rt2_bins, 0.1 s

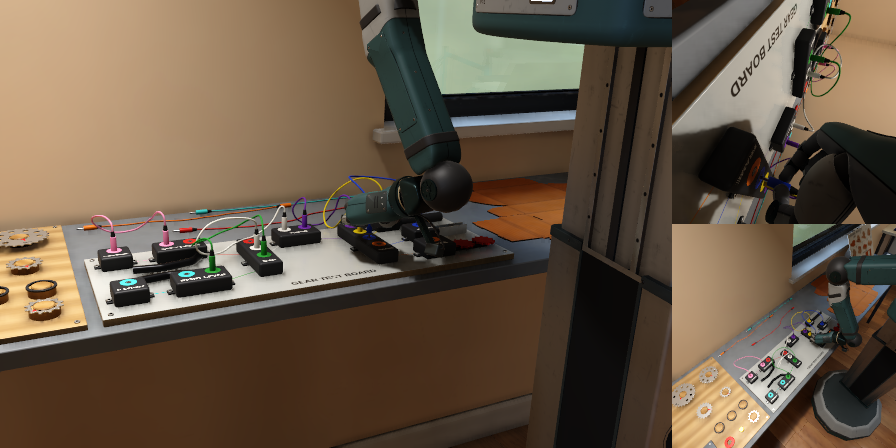R 177 -355 59, -28 -82 -51, 94 -33 1, 0, tips 17 36 106, 19 55 108, 7 46 63. Base. Camera 533 737 426, -25 -92 -31, -97 26 2

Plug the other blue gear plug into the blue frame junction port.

0 128 128 127 136 125 124 255 129 130 127 129 127 127 128 128 128 128 128 128
